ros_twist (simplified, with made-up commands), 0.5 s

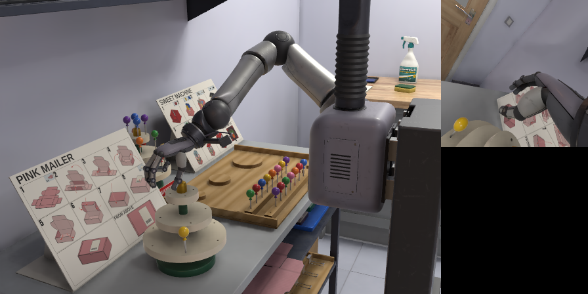R 419 168 244, 9 35 -93, 62 71 33, 38, tips 13 14 104, 20 65 105, 5 64 105, -8 34 55. Base. Camera -163 1025 676, 43 -84 -32, -90 -44 -3

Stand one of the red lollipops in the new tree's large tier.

twist: {linear: {x: 0.014, y: -0.121, z: 0.077}, angular: {x: 0.49, y: -0.11, z: 0.26}}
gripper: {position: 0.038}
thumb: {thumb_x: 0.000, thumb_y: 0.000, thumb_z: 0.000}
index: {index_x: 0.000, index_y: 0.000, index_z: 0.000}
middle: {middle_x: 0.000, middle_y: 0.000, middle_z: 0.000}
ring: {ring_x: 0.000, ring_y: 0.000, ring_z: 0.000}
cmd_vel: {linear: {x: 0.000, y: 0.000}, angular: {z: 0.000}}
